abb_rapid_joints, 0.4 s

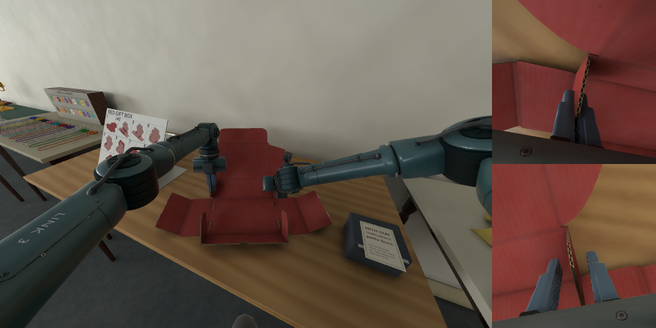R joints 105 26 -125 99 46 -54 97, 601 -113 842, 71 0 -70, 1 -100 0, 30. L joints 88 0 -97 20 102 -100 21, 593 123 839, -26 -1 -96, 1 -100 1, 2. Torso joints 294. Base. Camera 119 -1 1244, 85 0 -53, -1 -100 0
T_ROB_R: MoveAbsJ [104.8,25.5,-124.6,98.9,46.4,-53.7,96.8], vmax, fine, tool0;
T_ROB_R: g_MoveTo 30.3;
T_ROB_L: MoveAbsJ [88.4,-0.1,-97.0,20.2,101.8,-100.3,21.0], vmax, fine, tool0;
T_ROB_L: g_MoveTo 2.3;
Set_torso [294.0];
Set_base [0.0,0.0,0.0];

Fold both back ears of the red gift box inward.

T_ROB_R: MoveAbsJ [108.6,28.4,-121.0,103.7,56.1,-57.5,89.7], vmax, fine, tool0;
T_ROB_L: MoveAbsJ [91.1,10.3,-99.9,42.5,103.2,-91.9,32.5], vmax, fine, tool0;
T_ROB_L: g_MoveTo 0.0;
Set_base [-0.1,0.1,0.0];
